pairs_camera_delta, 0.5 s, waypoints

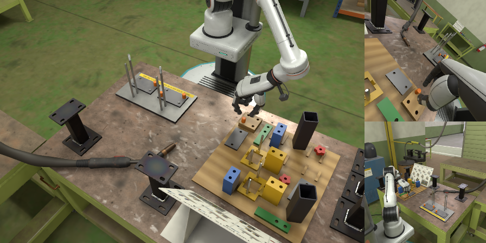R 264 -39 1196, 5 65 76, -95 -20 24, 15, tips 22 41 176, 22 92 178, 9 61 105, -14 57 94, -30 55 85. Base. Camera 981, -5 -65 -76

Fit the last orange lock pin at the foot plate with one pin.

position x=-5 y=+23 z=+20 rotation rx=+0.1 ry=+0.1 rz=+0.3 thumb thumb_x=+0 thumb_y=+0 thumb_z=+0 index index_x=+0 index_y=-1 index_z=+0 middle middle_x=+0 middle_y=+0 middle_z=+0 ring ring_x=+0 ring_y=+0 ring_z=+0 little little_x=+0 little_y=+0 little_z=+0
